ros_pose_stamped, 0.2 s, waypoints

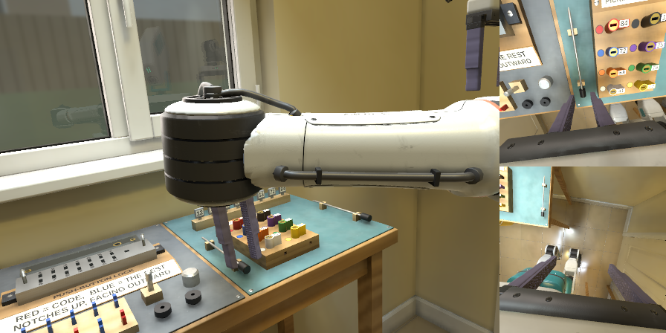R 304 -205 1145, 0 0 -100, 0 -100 0, 128. L 436 360 893, -20 0 -98, 0 -100 0, 39. Base. Camera -37 627 1174, 83 -52 -22, -55 -83 -9
right_pose: {position: {x: 0.3035, y: -0.2048, z: 1.1450}, orientation: {x: -1.000, y: 0.000, z: 0.000, w: 0.000}}
right_gripper: {position: 0.1280}
left_pose: {position: {x: 0.4360, y: 0.3603, z: 0.8926}, orientation: {x: 0.995, y: 0.001, z: -0.103, w: 0.001}}
left_gripper: {position: 0.0386}
base: {forward: 0.0000, left: 0.0000, turn_left: 0.000}

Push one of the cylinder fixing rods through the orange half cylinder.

right_pose: {position: {x: 0.3034, y: -0.2046, z: 1.1451}, orientation: {x: -1.000, y: 0.000, z: 0.000, w: 0.000}}
left_pose: {position: {x: 0.4362, y: 0.3593, z: 0.8726}, orientation: {x: 0.995, y: 0.001, z: -0.102, w: 0.001}}
base: {forward: 0.0002, left: 0.0000, turn_left: 0.000}
